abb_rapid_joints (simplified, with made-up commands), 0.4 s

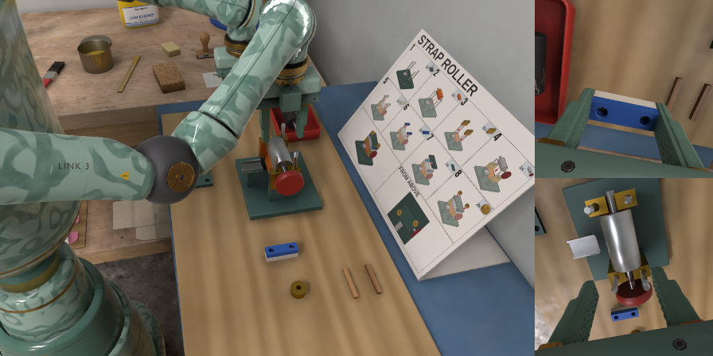R joints 60 -11 -34 66 134 160 61, 520 3 174, 1 -1 -100, 100 -1 1, 54. L joints 64 41 -68 92 104 -112 -8, 490 237 96, 1 0 -100, -100 1 -1, 57. Torso joints 421. Base. Camera 330 -609 686, 19 69 -70, 97 -23 3
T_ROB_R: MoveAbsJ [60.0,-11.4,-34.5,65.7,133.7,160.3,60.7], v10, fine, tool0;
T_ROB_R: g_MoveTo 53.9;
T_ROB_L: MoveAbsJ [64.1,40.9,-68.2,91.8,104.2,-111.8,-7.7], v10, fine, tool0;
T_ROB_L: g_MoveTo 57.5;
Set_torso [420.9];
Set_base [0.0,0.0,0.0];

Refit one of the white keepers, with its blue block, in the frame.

T_ROB_R: MoveAbsJ [59.9,11.3,-45.2,85.9,155.2,163.4,67.2], v300, fine, tool0;
T_ROB_R: g_MoveTo 73.9;
T_ROB_L: MoveAbsJ [74.9,32.4,-71.8,89.6,115.0,-120.4,4.3], v300, fine, tool0;
T_ROB_L: g_MoveTo 45.9;
Set_base [0.0,-0.1,0.0];
